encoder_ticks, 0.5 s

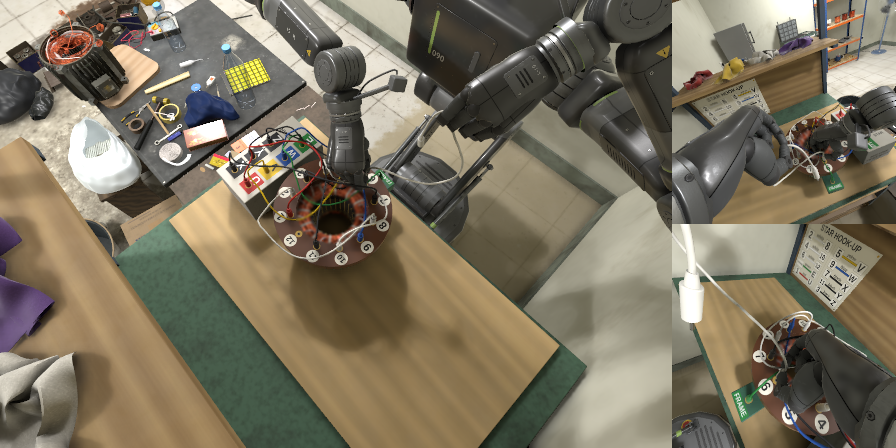R joints 106 28 -94 112 81 -52 61, 413 62 195, -19 24 -95, 81 59 -1, 1, tips 18 33 108, 18 55 109, 6 45 63, -11 43 56, -22 42 50. L joints 117 59 -56 129 94 -91 80, 351 152 414, 16 -38 -91, -98 0 -18, 0, tips 18 -39 107, 19 -51 108, 7 -45 63, -10 -43 56, -22 -42 51. Torso joints 263. Base. Camera 687 294 832, -23 -29 -93, -74 67 -2
3259,2362,982,3322,2973,1451,2738,1,18,33,108,18,55,109,6,45,63,-11,43,56,-22,42,50,3384,2714,1413,3510,3118,1012,2963,0,18,-39,107,19,-51,108,7,-45,63,-10,-43,56,-22,-42,51,263,0,0,2048

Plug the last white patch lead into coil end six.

3265,2376,966,3357,2907,1475,2780,0,20,52,96,23,37,97,6,45,63,-11,43,56,-22,42,50,3386,2713,1414,3509,3119,1011,2963,0,20,-57,95,23,-35,95,7,-44,63,-11,-43,56,-22,-42,51,262,0,0,2048
